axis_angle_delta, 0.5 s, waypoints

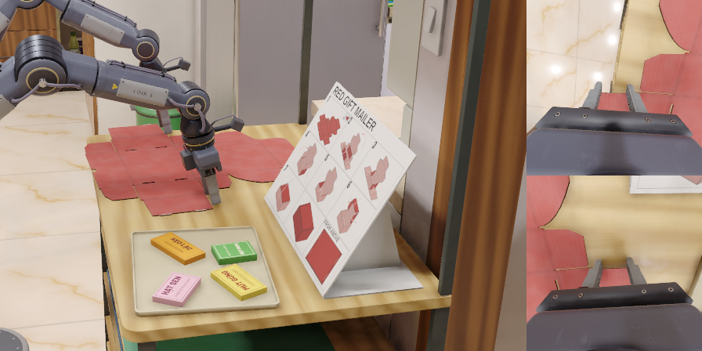R 670 -216 15, 21 2 -98, 10 -99 0, 44. L 625 226 14, 21 2 -98, 10 -100 0, 44. Base. Camera 357 -1928 816, 22 89 -40, 97 -23 3

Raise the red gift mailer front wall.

right position: -4.0 -0.3 0.0; rotation: 0.01 0.05 -1.00 4.4
left position: -0.7 0.0 0.0; rotation: 0.01 0.02 -1.00 4.2
base: 0.0 0.0 0.0
